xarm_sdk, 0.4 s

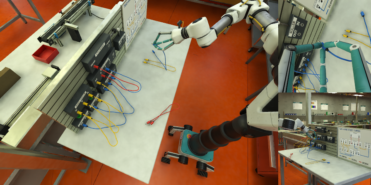R 591 -343 267, 71 -13 -69, -68 13 -72, 8, tips 0 -13 200, 9 -1 196, -9 -1 196. Base. Camera 484 374 899, 14 -47 -87, -95 -31 2
arm.set_servo_cartesian([591.1, -343.3, 267.0, -133.9, 0.2, -100.7])
arm.set_gripper_position(39)
arm.move_thumb(0.0, -13.4, 199.8)
arm.move_index(8.8, -1.3, 195.8)
arm.move_middle(-8.8, -1.2, 195.8)
base.move(0.0, 0.0, 0.0)

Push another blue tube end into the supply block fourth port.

arm.set_servo_cartesian([636.5, -226.4, 218.7, -134.2, 0.0, -98.6])
arm.set_gripper_position(56)
arm.move_thumb(0.0, -11.9, 199.4)
arm.move_index(-11.2, -5.7, 187.4)
arm.move_middle(11.1, -4.4, 187.7)
base.move(0.2, 0.0, 0.0)
